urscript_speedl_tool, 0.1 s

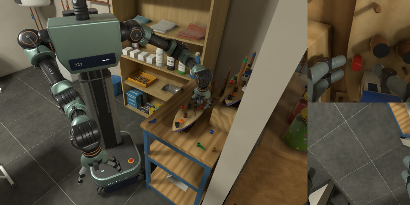R -204 636 364, 0 100 0, 92 0 39, 126, tips 0 -75 146, 12 74 147, -12 74 147. L 289 676 838, 17 96 23, -88 4 47, 40, tips 0 29 145, 12 -27 146, -12 -30 147. Base. Camera 785, 0 62 79, 100 0 0

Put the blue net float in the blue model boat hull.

speedl(in_tool([0.000, 0.000, 0.000, 0.00, 0.00, 0.00]), a=5) # right
rq_move(0) # right
set_thumb([0.000, 0.000, 0.000]) # right
set_index([0.000, 0.000, 0.000]) # right
set_middle([0.000, 0.000, 0.000]) # right
speedl(in_tool([0.027, -0.093, -0.152, 0.04, 0.18, 0.22]), a=5) # left
rq_move(169) # left
set_thumb([0.000, 0.000, 0.000]) # left
set_index([0.000, 0.030, -0.001]) # left
set_middle([0.000, 0.000, 0.000]) # left
set_base([0.000, 0.000, 0.00])
